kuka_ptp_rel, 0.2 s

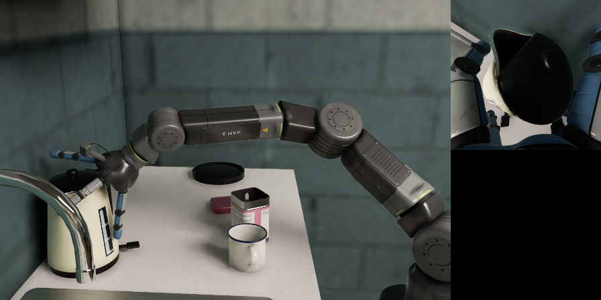R joints -162 -51 -114 66 114 -42 -53, 758 233 156, 72 27 -64, 26 -96 -12, 148, tips 0 -82 147, 115 0 129, 0 82 147, -112 0 132. Camera 65 935 555, 42 -86 -29, -90 -44 0

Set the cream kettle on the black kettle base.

PTP_REL {A1 -0.08, A2 -0.03, A3 -0.03, A4 -0.05, A5 -0.04, A6 -0.01, A7 0.03}
GRIP(138.4)
SET_thumb({thumb_x 0.0, thumb_y 4.9, thumb_z -0.5})
SET_middle({middle_x 0.0, middle_y -5.8, middle_z -0.3})
